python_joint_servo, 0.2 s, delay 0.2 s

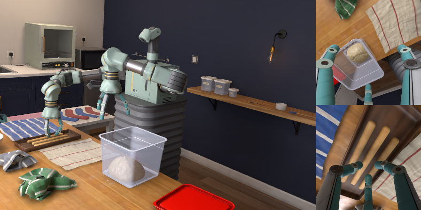R joints 79 33 -85 86 -134 108 105, 554 -186 953, 0 0 -100, -6 100 0, 33, tips 0 -24 146, 22 12 146, -21 12 146. L joints 106 43 -86 98 -122 129 -79, 495 233 1173, 0 0 -100, 0 -100 0, 142, tips 0 82 147, 71 -41 147, -71 -41 147. Torso joints 436. Base. Camera 1334 1316 1579, -70 -67 -25, -70 71 9
right.servo_j([1.381, 0.573, -1.476, 1.503, -2.332, 1.883, 1.835])
right.gripper.move(0.033)
right.move_thumb(0.000, -0.024, 0.146)
right.move_index(0.022, 0.012, 0.146)
right.move_middle(-0.021, 0.012, 0.146)
left.servo_j([1.853, 0.745, -1.505, 1.702, -2.137, 2.249, -1.387])
left.gripper.move(0.142)
left.move_thumb(0.000, 0.082, 0.147)
left.move_index(0.071, -0.041, 0.147)
left.move_middle(-0.071, -0.041, 0.147)
torso.move(0.436)
base.move(0.000, 0.000, 0.000)

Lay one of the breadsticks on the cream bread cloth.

right.servo_j([1.351, 0.570, -1.479, 1.498, -2.348, 1.852, 1.841])
right.gripper.move(0.035)
right.move_thumb(0.000, -0.025, 0.146)
right.move_index(0.022, 0.013, 0.146)
right.move_middle(-0.021, 0.012, 0.147)
